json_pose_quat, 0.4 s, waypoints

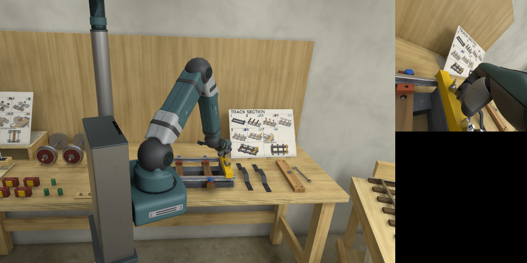R 532 322 124, 24 23 -94, 84 44 32, 0, tips 21 44 80, 17 47 124, 6 44 75. Base. Camera -187 -799 781, 41 83 -37, 90 -43 4
{"arm": {"position": [0.532, 0.322, 0.124], "rotation": [0.047, 0.505, 0.846, 0.163], "gripper": 0.000, "thumb": [0.021, 0.044, 0.080], "index": [0.017, 0.047, 0.124], "middle": [0.006, 0.044, 0.075]}, "base": [0.000, 0.000, 0.000]}

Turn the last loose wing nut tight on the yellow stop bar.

{"arm": {"position": [0.523, 0.329, 0.124], "rotation": [0.046, 0.498, 0.851, 0.163], "thumb": [0.021, 0.044, 0.081], "index": [0.017, 0.048, 0.125], "middle": [0.006, 0.043, 0.075]}}
